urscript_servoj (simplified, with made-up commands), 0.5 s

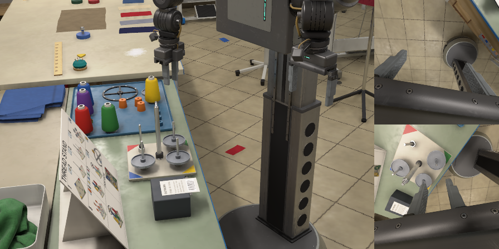R joints 106 11 -107 120 -71 6 92, 414 -83 290, 0 -1 -100, -96 -28 0, 36. L joints -14 124 12 125 -66 24 138, 367 478 411, 0 0 -100, 0 -100 0, 110. Torso joints 892. Base. Camera 1359 1268 984, -53 -71 -47, -79 61 -3
right: servoj([1.8416, 0.1945, -1.8701, 2.0979, -1.2317, 0.1122, 1.5981])
right: rq_move(172)
left: servoj([-0.2359, 2.1727, 0.2034, 2.1795, -1.1526, 0.4265, 2.4063])
left: rq_move(0)
set_torso([0.892])
set_base([0.000, 0.000, 0.0000])

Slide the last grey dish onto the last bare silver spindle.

right: servoj([1.8401, 0.2013, -1.8719, 2.1023, -1.2307, 0.1087, 1.5953])
left: servoj([-0.2423, 2.1778, 0.2102, 2.1822, -1.1485, 0.4266, 2.4151])
set_base([0.000, 0.000, -0.1302])
